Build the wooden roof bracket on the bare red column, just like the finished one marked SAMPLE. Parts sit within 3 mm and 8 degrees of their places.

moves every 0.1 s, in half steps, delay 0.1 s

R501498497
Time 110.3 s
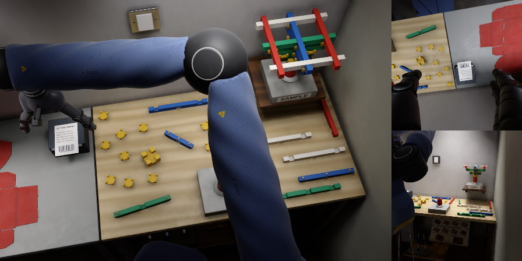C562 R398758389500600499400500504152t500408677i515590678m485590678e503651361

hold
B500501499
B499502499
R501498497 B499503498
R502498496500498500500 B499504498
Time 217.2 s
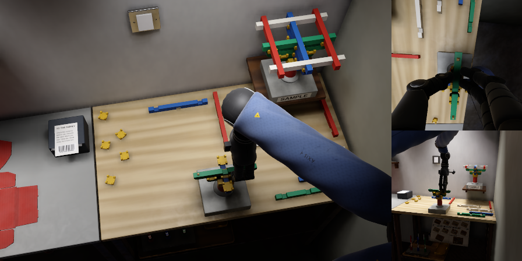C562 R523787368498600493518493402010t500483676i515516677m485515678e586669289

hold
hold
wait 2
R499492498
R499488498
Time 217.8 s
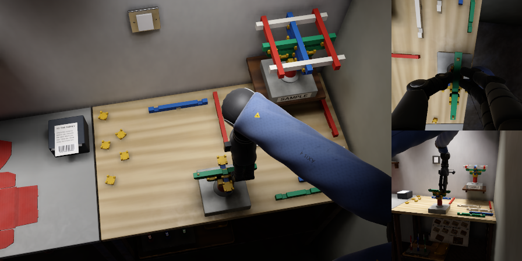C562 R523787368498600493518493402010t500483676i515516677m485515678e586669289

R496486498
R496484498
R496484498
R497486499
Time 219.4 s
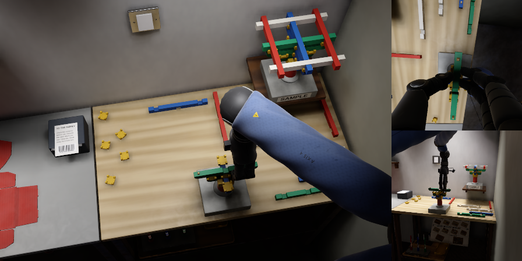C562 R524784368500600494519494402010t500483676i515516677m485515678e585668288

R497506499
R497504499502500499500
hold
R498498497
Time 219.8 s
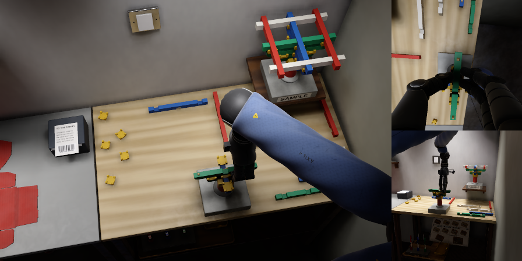C562 R524786368500600494519494402010t500483676i515516677m485515678e585669289

Ri500493498
hold
Rt500507497i500496499m500494498
Rt500501500i500499500m500499500
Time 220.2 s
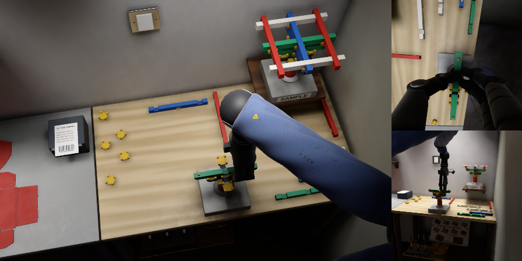C562 R524786368500600495519495402010t500483676i515516678m485515678e586669289

Rt500499500i500501500m500501500
Rt500497500i500502500m500502500
Rt500497499i500504499m500504499
Rt500496500i500504500m500504500
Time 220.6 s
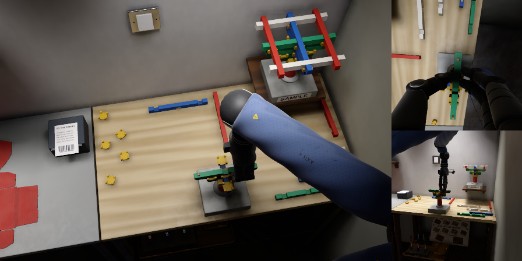C562 R524786368500600495519495402014t500481677i515517678m485517679e586669289

Rt500497500i500503500m500505500
hold
R497492499i500501500
R497476499i500501500e497488495
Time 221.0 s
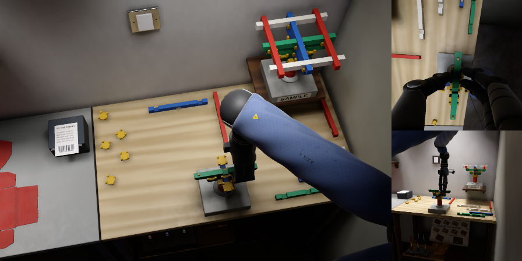C562 R524786368500600495519495402021t500477677i515521678m485521678e586669289

R509466499
R537468505
R566476510
R586484511e518506469
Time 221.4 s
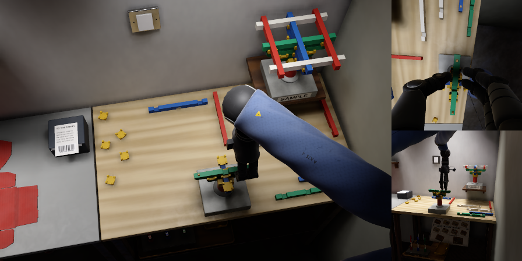C562 R527781369500600495519495402022t500477677i515521678m485522678e586666286

R590496510499500498500
R590508510
R589520512
R588532510e520526490
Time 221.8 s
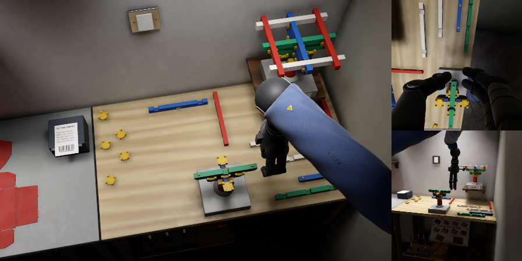C562 R546780371500600494519494402022t500477677i515521678m485522678e590668279

R582544509e518528495
R578550509501502497500e519534500
R575556509e517538504
R570560509
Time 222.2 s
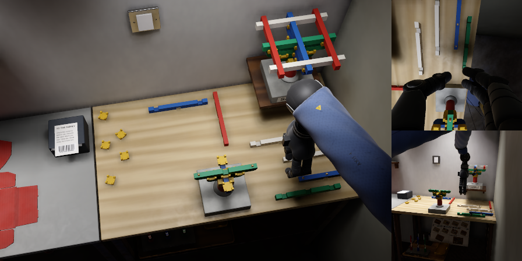C562 R565790373500600494518494402022t500477677i515522678m485522678e594674278

R566564510
R563566509
R558566508
R548560507
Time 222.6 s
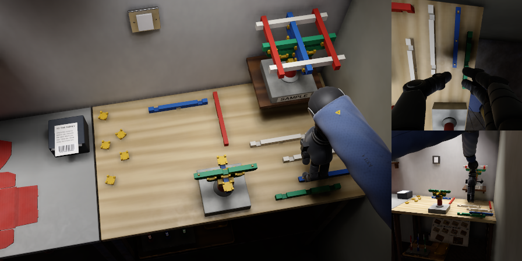C562 R580804376500600494518494402022t500477677i515522678m485522678e597682279

R536550508501500497500e511546514
R525538505e512548511
R518526502
R510516501
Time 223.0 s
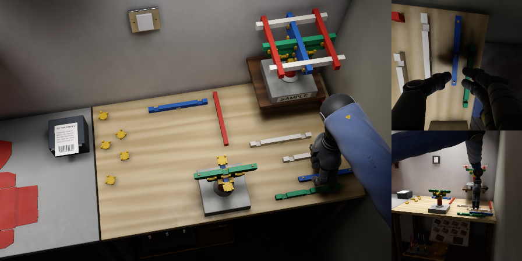C562 R589816377500600493518493402022t500477677i515522678m485522678e600691281

R503506501502502499500
hold
hold
hold
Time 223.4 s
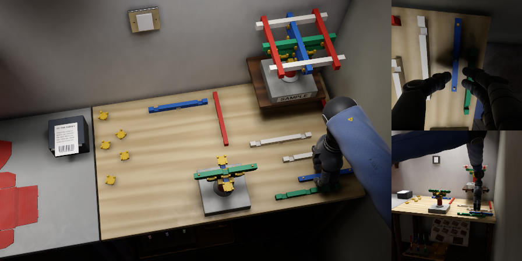C562 R591819378501600494517494402022t500477677i515522678m485522678e600693281

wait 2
R491502501
R487508502
R488526500
R494538499
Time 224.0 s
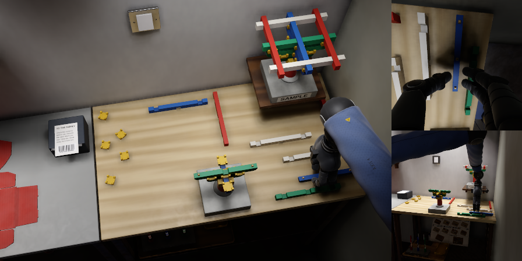C562 R590820378501600494517494402022t500477677i515522678m485522678e600694282

R497532499
R497514499500500500500
hold
hold
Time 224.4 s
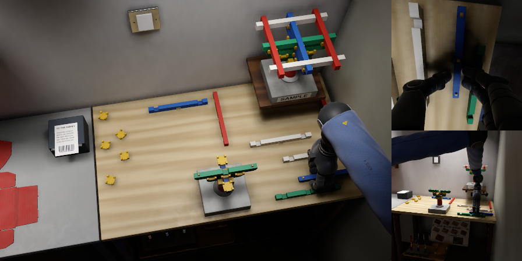C562 R589827378501600493517493402022t500477677i515522678m485522678e601697284

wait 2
Rt500504500i500497500m500495500
Rt500505500i500496500m500494500
Rt500505500i500496500
Rt500505500i500496500m500494500
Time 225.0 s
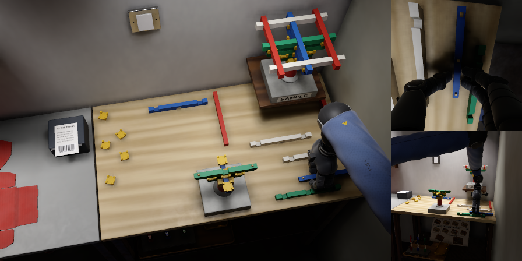C562 R589827378501600493517493402017t500480677i515520678m485519678e601697283

Rt500505500i500496500m500494499
Rt500499500i500496500m500499499
Rt500503498i500498499m500497498
Rt500508496i500496498m500494497
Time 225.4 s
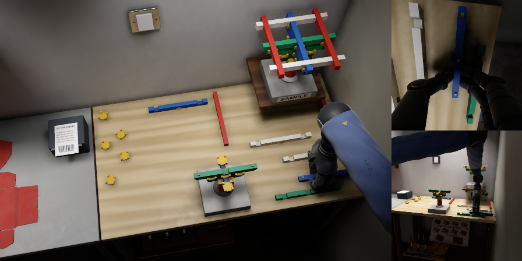C562 R589826378501600493517493402012t500482677i515517678m485516679e601697283

Rt500513495i500493497m500491497
Rm500491497
Ri500492497
hold
